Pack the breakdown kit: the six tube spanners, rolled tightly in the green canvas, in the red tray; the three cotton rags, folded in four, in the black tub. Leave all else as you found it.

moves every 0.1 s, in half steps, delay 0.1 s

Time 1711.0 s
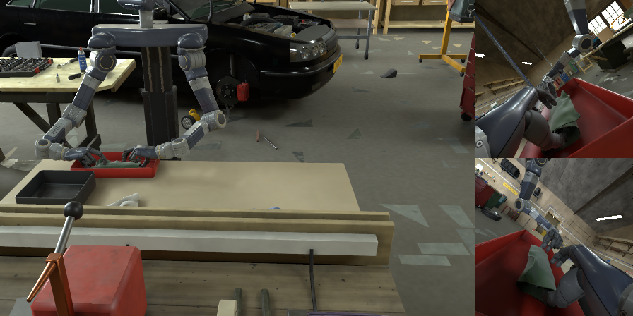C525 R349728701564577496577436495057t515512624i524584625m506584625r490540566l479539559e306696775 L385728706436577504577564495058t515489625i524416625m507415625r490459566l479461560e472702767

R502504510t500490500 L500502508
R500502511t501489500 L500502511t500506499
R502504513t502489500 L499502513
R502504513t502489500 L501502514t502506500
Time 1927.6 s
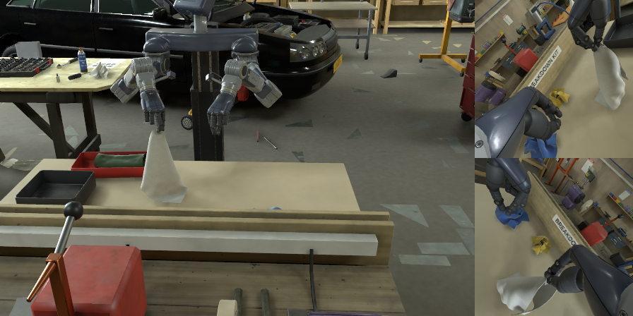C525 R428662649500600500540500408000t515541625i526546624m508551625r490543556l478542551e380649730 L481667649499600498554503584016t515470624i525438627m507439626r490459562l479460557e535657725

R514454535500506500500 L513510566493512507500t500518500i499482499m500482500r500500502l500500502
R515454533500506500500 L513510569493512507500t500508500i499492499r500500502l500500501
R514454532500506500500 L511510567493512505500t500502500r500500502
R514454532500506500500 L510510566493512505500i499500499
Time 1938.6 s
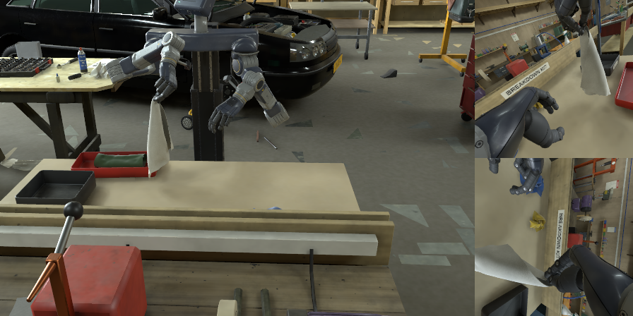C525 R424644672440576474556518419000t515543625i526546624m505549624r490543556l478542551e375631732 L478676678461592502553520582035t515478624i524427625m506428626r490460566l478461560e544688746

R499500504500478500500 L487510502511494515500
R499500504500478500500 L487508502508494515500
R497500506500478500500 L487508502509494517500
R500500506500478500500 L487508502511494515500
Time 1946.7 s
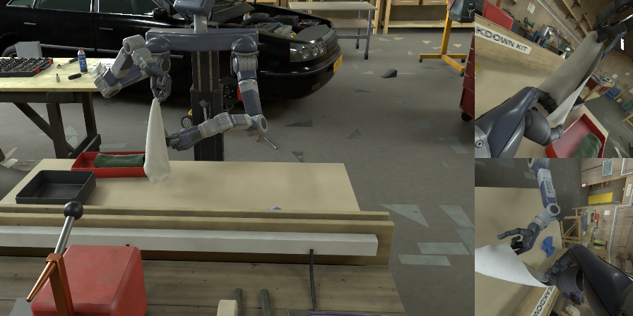C525 R425645673493576435598518511000t514544624i525544624m504550625r490543556l478542551e360648740 L428690685413534534536500593028t515475624i523432625m506431625r490460566l479461560e521703754

Li500504500m500505500
Lt500496500i500505500m500505500
Lt500497500i500505500m500505500
Lt500497500i500505500m500505500
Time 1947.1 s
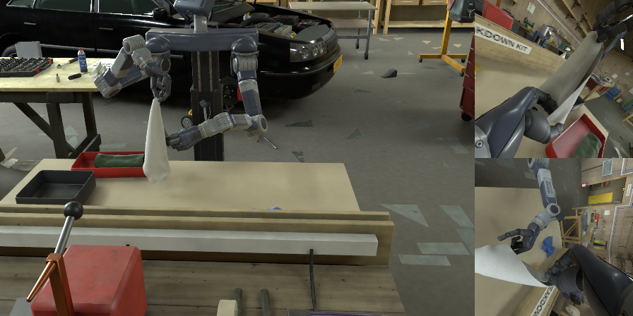C525 R425645673493576435598518511000t514544624i525544624m504550625r490543556l478542551e360648740 L428690685413534534536499593016t515469624i523437625m506438625r490460566l479461560e521703754

Lt500497500i500505500m500505500
Lt500496500i500505500m500505500
Lt500496500i500505500m500505500
Lt500496500i500505500m500505500
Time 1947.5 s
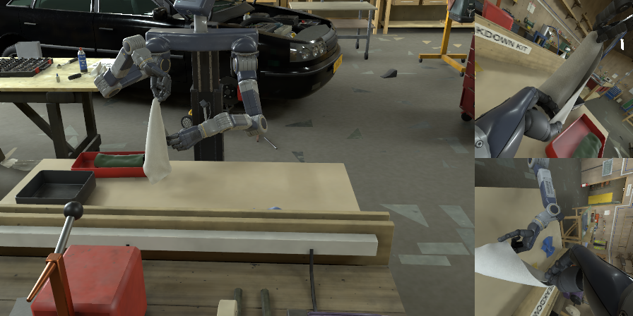C525 R425645673493576435598518511000t514544624i525544624m504550625r490543556l478542551e360648740 L428690685413534534536499593006t515465624i523444626m506444625r490460566l479461560e521703754

Lt500496500i500505500m500505500
Lt500496500i500506500m500505500
Lt500496500i500506499m500506500
Lt500495500i500506499
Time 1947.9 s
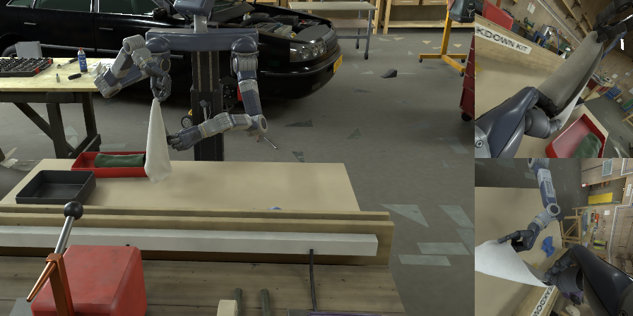C525 R425645673493576435598518511000t514544624i525544624m504550625r490543556l478542551e360648740 L428690685413534534536499593000t515463625i524449626m506449627r490460566l479461560e521703754

Lt500496499i500503499m500503498
Lt501485495i498508497m499508495r500500498l500500498
Lt502474490i496511495m498513492r500500497
Lt503469487i495513494m498515492r500500497l501500497
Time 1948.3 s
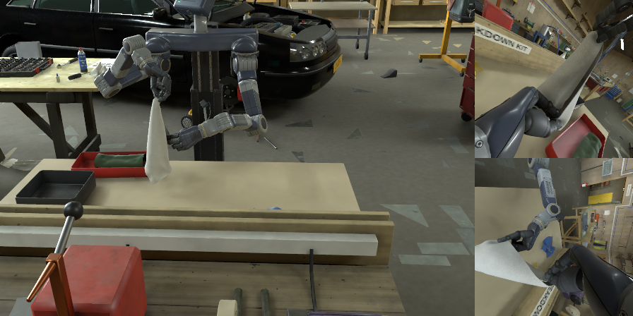C525 R425645673493576435598518511000t514544624i525544624m504550625r490543556l478542551e360648740 L428690685413534534536500593000t516463625i524452625m507451626r490460564l479461558e521703754

Lr500500497l501499497
Lr500500497
Lr500500497l500500498
Lr500500497l500500498
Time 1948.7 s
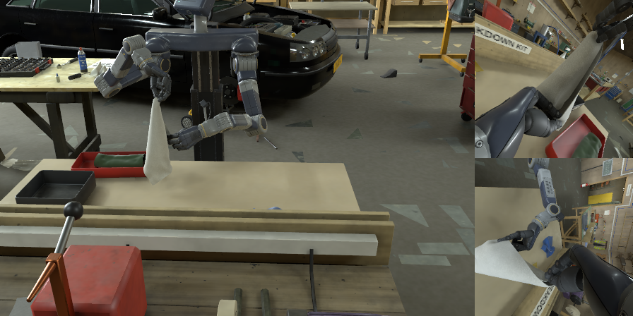C525 R425645673493576435598518511000t514544624i525544624m504550625r490543556l478542551e360648740 L428690685413534534536500593000t516463625i525454624m506452626r490460561l479460555e521703754

Ll500500498
Lr500499497l500499498
Ll500499498
Ll500499498
Lr500499499
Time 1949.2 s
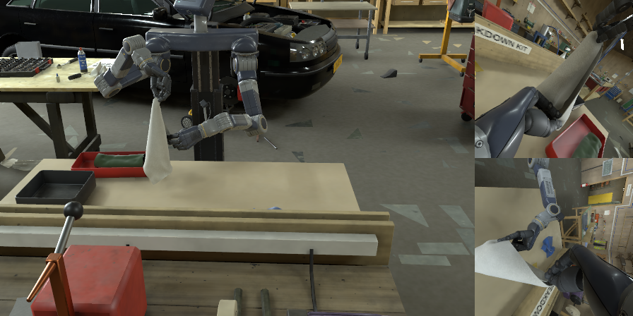C525 R425645673493576435598518511000t514544624i525544624m504550625r490543556l478542551e360648740 L428690685413534534536500593000t516463625i525454624m506452626r490459557l478459552e521703754

Ll500499499
Lr499499499
Lr499499499
Lr499499499
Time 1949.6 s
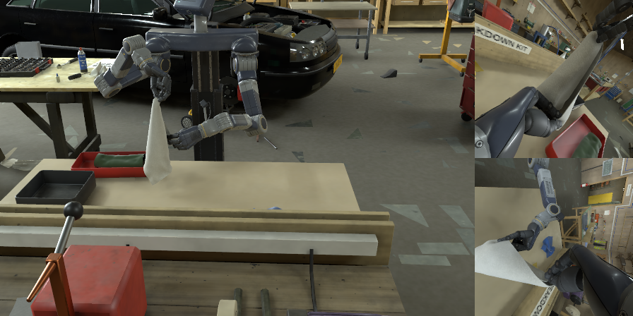C525 R425645673493576435598518511000t514544624i525544624m504550625r490543556l478542551e360648740 L428690685413534534536500593000t516463625i525454624m506452626r490458556l478458551e521703754

hold
Lr500499500
hold
hold
R500502503500506500500 L513494501497502497500
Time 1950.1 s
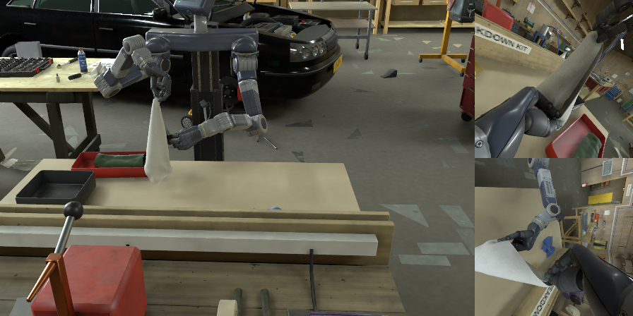C525 R425645673493576435598518511000t514544624i525544624m504550625r490543556l478542551e360648740 L428690685413534534536500593000t516463625i525454624m506452626r490457556l478458551e521703754

R503504503500512500500 L525488499495502493500
R503506503499518501500 L537482496495502490500
R503508503499524501500 L542480493494504489500
R503510500500524500500 L545478490494504489500
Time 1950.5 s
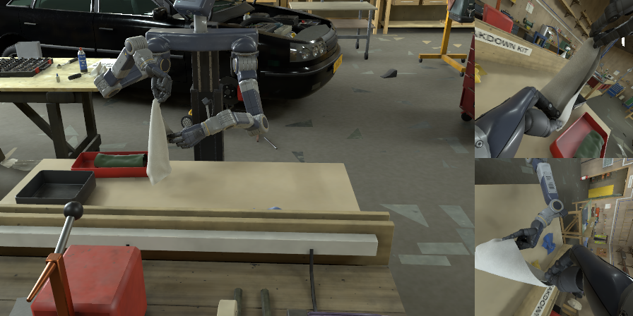C525 R425646673486575436598518500000t514544624i525544624m504550625r490543556l478542551e360648740 L434688684415540535538500593000t516462625i525454624m506453625r490457556l478458551e524701752

R504510496500524500500 L542476490495504487500
R501510493503524497500e503492497 L538478489494506486500
R501506493505524494500 L532478489492508485500
R500504494508524491500 L528480488491508483500
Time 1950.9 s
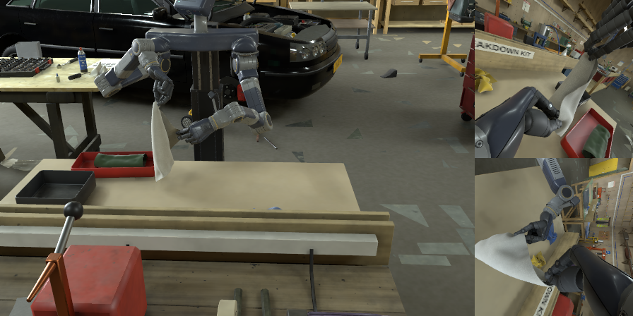C525 R425648672476577441597517482000t514545624i525545624m504550625r490543556l478542551e361646740 L443684681421550536542501591000t516462625i525454624m506453625r490457556l478458551e528696747

R501504493511524491500 L525480488491508483500
R500506492511524491500 L525480488491506483500
R500506492510524493500 L525478485491506483500
R500506492508522491500 L525478485489508482500
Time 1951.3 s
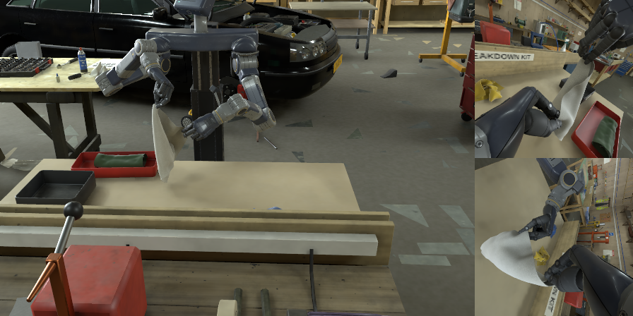C525 R424650670471583452593513466000t515545624i525545624m504550625r490543556l478542551e363645738 L449680678430562536546501589000t515462625i525454624m506453625r490457556l478458551e530689741

R501504490508524491500 L525478485489508482500
R501506490511524491500 L524478486491508483500
R500506489510524493500 L525478485491508483500
R500506489508524491500 L525478485491508483500i494510496
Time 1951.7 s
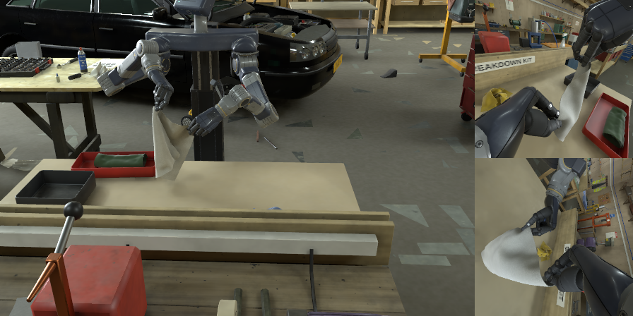C525 R424652668469588464586510450000t515546624i526546624m504551626r490543556l478542551e366644736 L455676674441573535552501585000t515462625i525454624m506453625r490457556l478458551e532681735

R502506489508524491500 L523480483489508482500t503471487
R501506487511524491500e512488492 L521480484489508482500
R501508487511522491500e512488492 L521480484489506485500i495513494
R501508487507522490500m500486492e517502491 L519482482489506485500
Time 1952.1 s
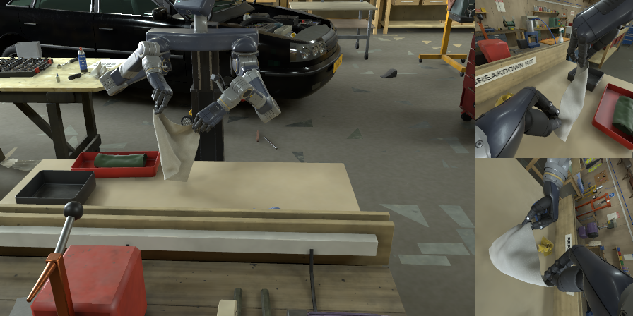C525 R424654665470592476576509436000t515546623i526547625m504551626r490543556l478542551e369643734 L461672670453582532557501582000t515461625i524452625m506453625r490457556l478458551e533673730

R499508486505524488500e515508492 L518484481488508483500
R501508487504524487500e511504494 L515484481485508484500
R501510487504524487500e511506494 L515486481485508484500
R501508484504524487500i493487494e508506497 L513486480485508484500
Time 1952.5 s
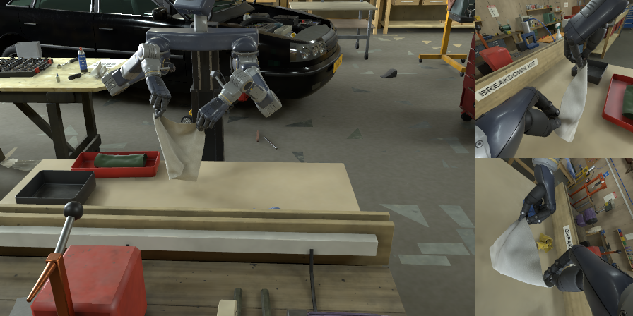C525 R425656662475596486565506424000t517547623i526547625m508551626r490543556l478542551e371644733 L465669665465590526562501579000t515460625i524452625m506453625r490457556l478458551e533665727

R501508484502522486500 L513486480485508484500
R502508486502522486500i493486493 L513486480484508485500
R502510486504524487500t503526487i496483492m497485491 L512488478484508485500
R502510486504524487500 L512488478485508484500
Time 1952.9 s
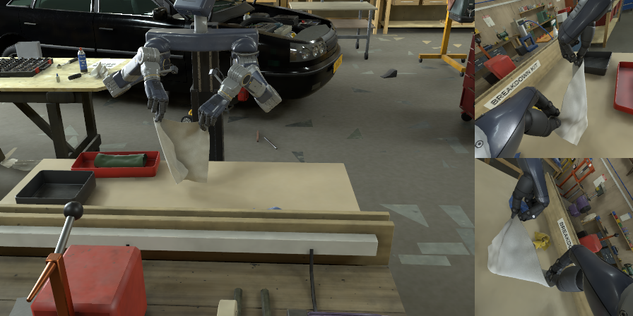C525 R425658658483598492551502414000t516547623i525549625m508552626r490543556l478542551e373645732 L468667659477596517567502575000t515460625i524452625m506453625r490457556l478458551e532659725

R504510484504524487500i493487494 L512488478485508484500
R501508484501524487500 L512488478485508484500
R502508486501522487500t502524488 L512488478487508485500
R504508487504522487500 L511488480487508485500
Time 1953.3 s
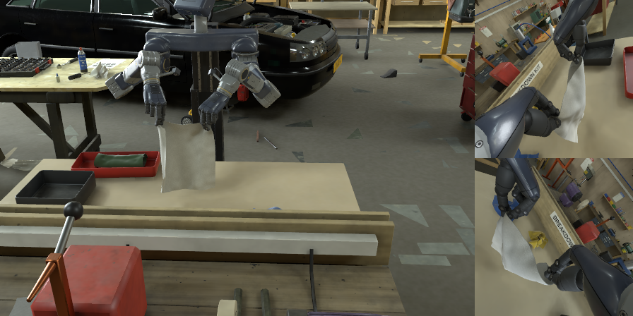C525 R426661654492600497534500406000t516548623i526546624m506552627r490543556l478542551e375647731 L471665653490599508571501570000t515460624i524452625m506453625r490457556l478458551e530653723

R502508489502520489500 L509490481487508488500e493474493
R500506492501514493500 L507490487490506491500e496478496
R501504496501508496500 L505494494493502493500
R503502500500504497500 L501496499
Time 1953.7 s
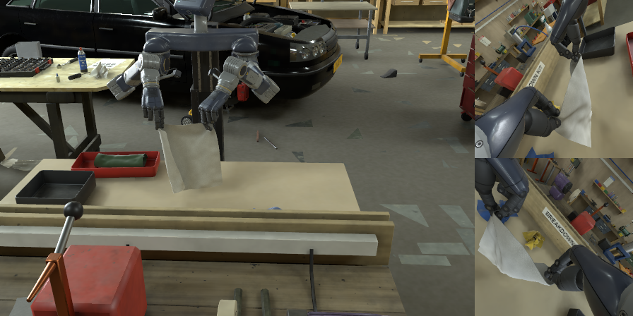C525 R427663651499600499522500402000t516548623i526547624m506552627r490543556l478542551e377647731 L473663649499600500575500566000t515460624i524452625m506453625r490457556l478458551e530649722

L501498501
hold
R499498501500500500500
hold
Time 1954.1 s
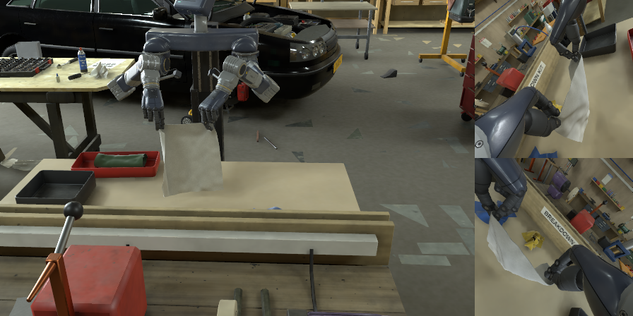C525 R427663651499600499521500402000t516549623i526547625m506552627r490543556l478542551e377648731 L474663648500600499575501566000t515460624i524452625m506453625r490457556l478458551e530649722

hold
hold
hold
hold
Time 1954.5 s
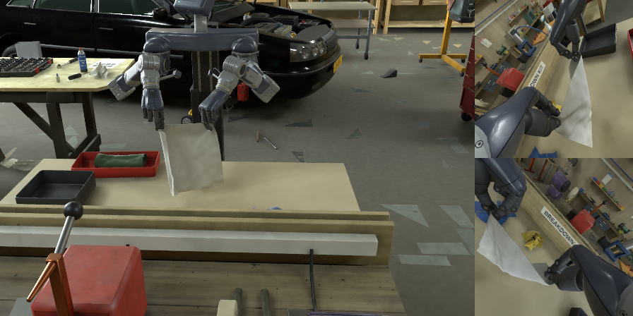C525 R427663651500600499521500402000t516549623i526547625m506552627r490543556l478542551e377648731 L474663648500600499575501566000t515460624i524452625m506453625r490457556l478458551e530649722

hold
hold
hold
hold
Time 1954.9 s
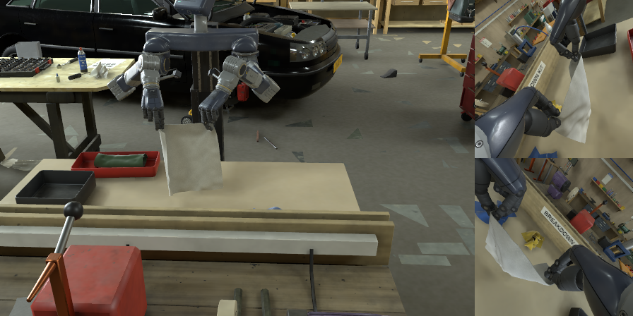C525 R427663651499600499521500402000t516549623i526547625m506552627r490543556l478542551e377648731 L474663648500600499575501566000t515460624i524452625m506453625r490457556l478458551e530649722

hold
hold
hold
hold
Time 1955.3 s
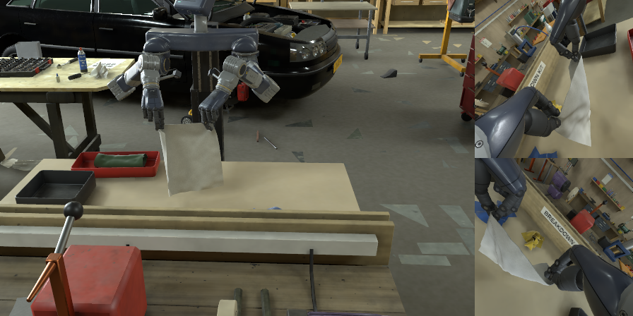C525 R427663651499600499521500402000t516549623i526547625m506552627r490543556l478542551e377648731 L474663648500600499575501566000t515460624i524452625m506453625r490457556l478458551e530649722

hold
hold
hold
hold
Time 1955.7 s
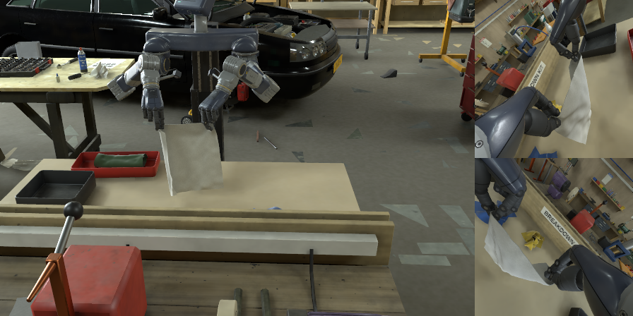C525 R427663651499600499521500402000t516549623i526547625m506552627r490543556l478542551e377648731 L474663648500600499575501566000t515460624i524452625m506453625r490457556l478458551e530649722

hold
hold
hold
hold
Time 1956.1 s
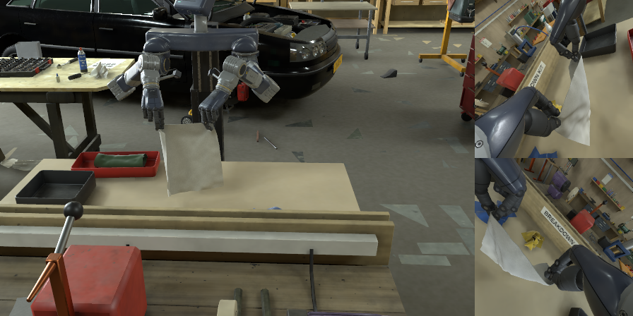C525 R427663651499600499521500402000t516549623i526547625m506552627r490543556l478542551e377648731 L474663648500600499575501566000t515460624i524452625m506453625r490457556l478458551e530649722

hold
hold
hold
hold
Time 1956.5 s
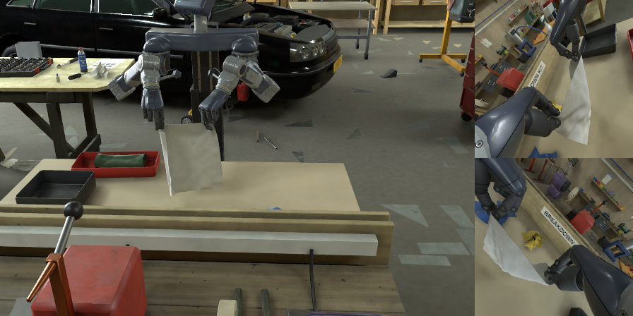C525 R427663651499600499521500402000t516549623i526547625m506552627r490543556l478542551e377648731 L474663648500600499575501566000t515460624i524452625m506453625r490457556l478458551e530649722

R502498504500506500500 L502498504500502500500
R500498506500514500500
R500498506500520500500 L504498504500504500500
R500498506501524499500
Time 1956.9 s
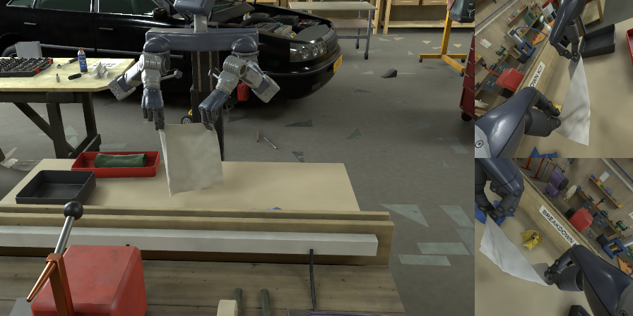C525 R427663651500600500514500401000t516549623i526547625m506552627r490543556l478542551e378647731 L474663649500600499576501565000t515460624i524452625m506453625r490457556l478458551e530649722

R503498506500526500500 L503500506500504500500
R503498506500526500500 L505500507501504499500
R503498506500526500500e514488494 L506498505501504499500
R500498506500528500500 L504498504500504500500
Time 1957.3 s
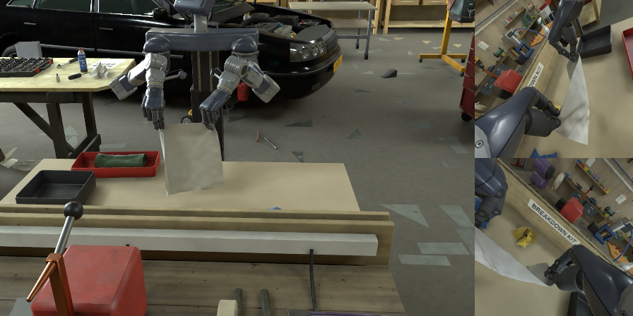C525 R428663652500600500494500400000t517549623i526547625m506552627r490543556l478542551e380646730 L475663649500600500578500563000t515460624i524452625m506453625r490457556l478458551e530649722

R500498506500526500500 L503498506
R500500506501526501500 L505500507500504500500
R502498504500526500500
R502498504500526500500 L504500504500504500500
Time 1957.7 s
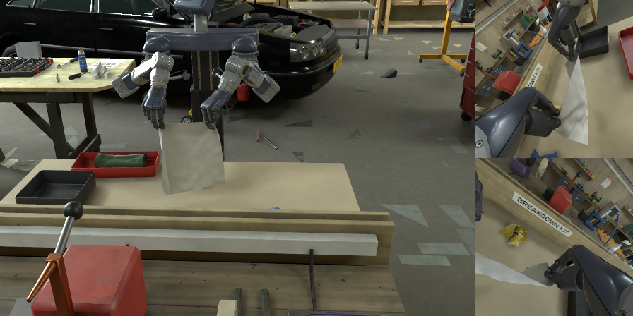C525 R428663653500600500474500403000t517549623i526547625m506552627r490543556l478542551e383644728 L476663650500600500579500561000t515460624i524452625m506453625r490457556l478458551e531649722

R502500507500526500500 L503498506500504500500
R500498506500526500500 L505498507500504500500
R500498506500526500500 L505498507499504499500
R500498506500526500500e522486493 L503498506499504499500
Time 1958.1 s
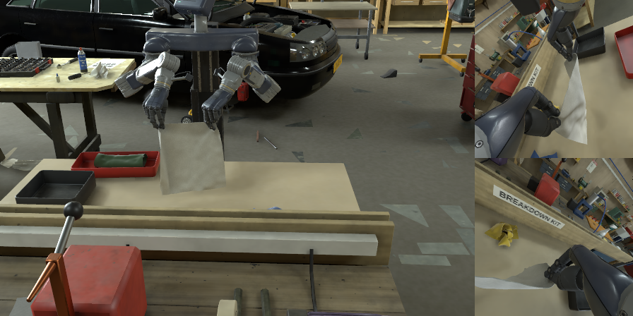C525 R428663653500600500455500410000t517549623i526547625m506552627r490543556l478542551e388643727 L477663650500600500581500559000t515460624i524452625m506453625r490457556l478458551e531649723

R503500506500524500500 L503498506
R500498506501522501500 L502498504500502500500
R500498506500516500500 L502498504500502500500
R499498504500510500500 L502500504500502500500
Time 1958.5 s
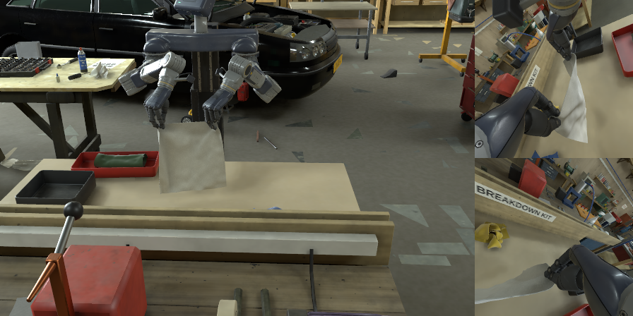C525 R428663654500600501441501420000t517549623i526547625m506552626r490543556l478542551e391641726 L477663651500600500582500557000t515460624i524452625m506453625r490457556l478458551e531649723

L500500503500502500500
R500500503500502500500
R500500503
L499498504
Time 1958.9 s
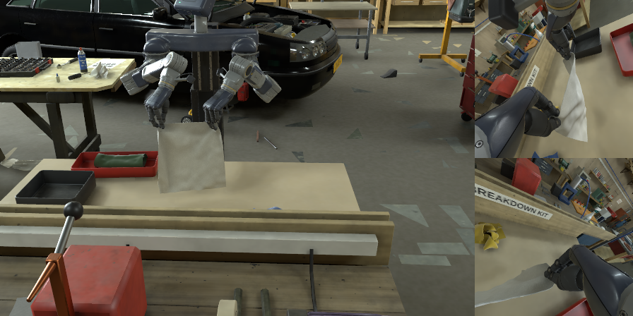C525 R428663654500600501438501422000t517549623i526547625m506552626r490543556l478542551e392641726 L478663651500600500583500556000t515460624i524452625m506453625r490457556l478458551e531649723

hold
hold
hold
hold
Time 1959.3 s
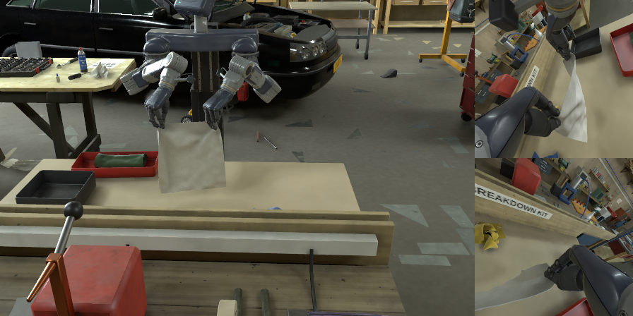C525 R428663654500600501438501422000t517549623i526547625m506552626r490543556l478542551e392641726 L478663651500600500583500556000t515460624i524452625m506453625r490457556l478458551e531649723

hold
hold
hold
hold
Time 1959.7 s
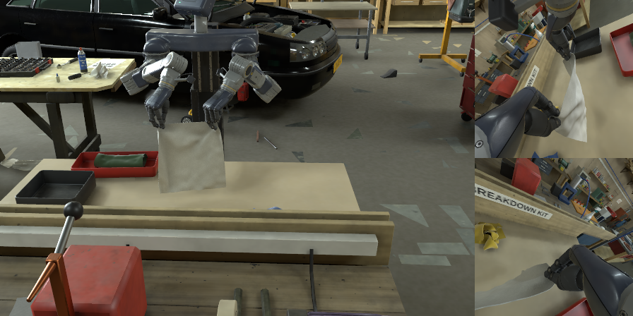C525 R428663654500600501438501422000t517549623i526547625m506552626r490543556l478542551e392641726 L478663651500600500583500556000t515460624i524452625m506453625r490457556l478458551e531649723

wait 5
R500504489 L498504490
R498512473 L496512475
R496526466497500500500 L496524466
R494536468 L499536469
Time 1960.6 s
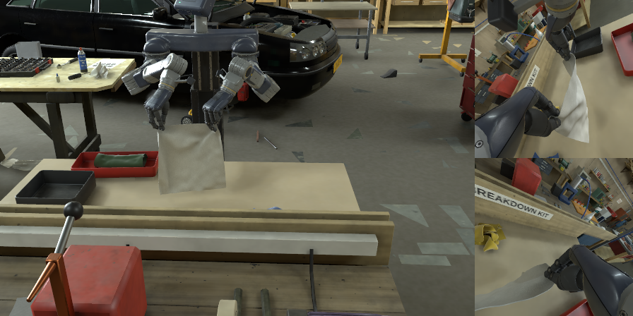C525 R428665650500600501438501422000t517549623i526547625m506552626r490543556l478542551e395641726 L477665647500600500583500556000t515460624i524452625m506453625r490457556l478458551e528648722

R497546489 L500544489
R501550514 L501550514
R501548534e475534507 L503548535499498501500e532550516
R502542545 L503542547
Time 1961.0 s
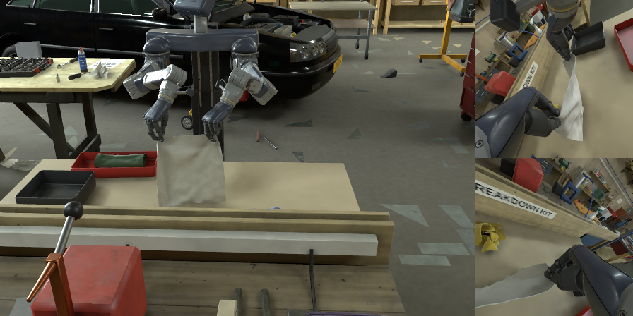C525 R428676648500600500438500422000t517549623i526547625m506552626r490543556l478542551e392648726 L477675645500600500583500556000t515460624i524452625m506453625r490457556l478458551e530656723

R502538551 L502538551500500500500
R502538551 L502538551
R502538548 L502538548
R502538548 L502538548
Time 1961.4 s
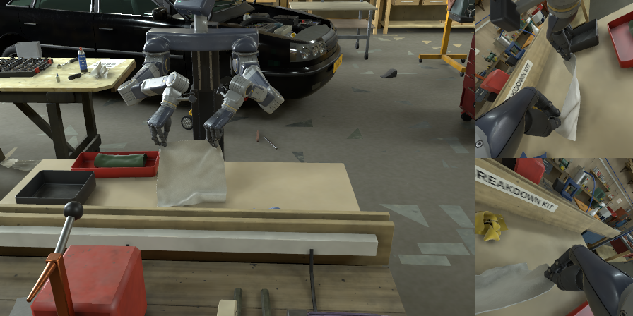C525 R428684659500600499438499422000t517549623i526547625m506552626r490543556l478542551e386656729 L478684656500600500582500557000t515460624i524452625m506453625r490457556l478458551e537667729

R500540547 L502538548
R502540545e482528513 L502540548
R502540545 L502540548
R503540547 L502540545e517536532
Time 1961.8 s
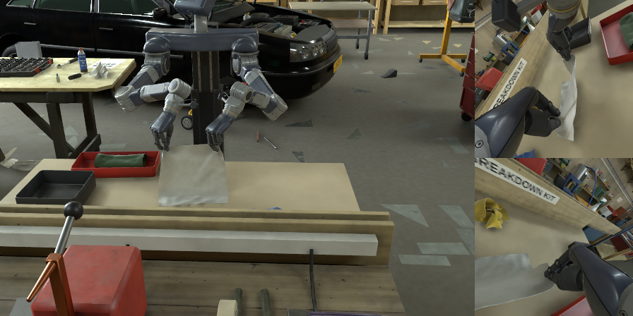C525 R429693668500600499438499422000t517549623i526547625m506552626r490543556l478542551e381663733 L478693666500600500582500557000t515460624i524452625m506453625r490457556l478458551e541677736

R502542548 L502542545e515534533
R502542545 L503542547e511536535
R502542545 L503540547
R502540545 L502540545
